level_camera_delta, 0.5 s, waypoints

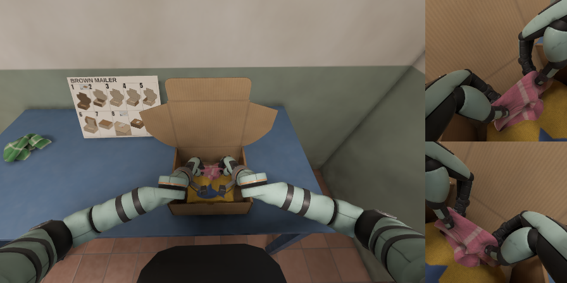R 34 589 350, -33 92 21, -12 -26 96, 0, tips 14 35 103, 17 47 104, 4 48 104. L -40 588 347, 32 92 23, -5 26 -96, 0, tips 12 -30 105, 17 -42 105, 2 -41 106. Base. Head -2 49. Camera 702, 0 77 64, 100 0 0

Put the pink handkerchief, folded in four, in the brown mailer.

R502517473491500499499t500509497i499494498m500498499 L501517472491500500500t502480492i499513494m501505497 B500500500
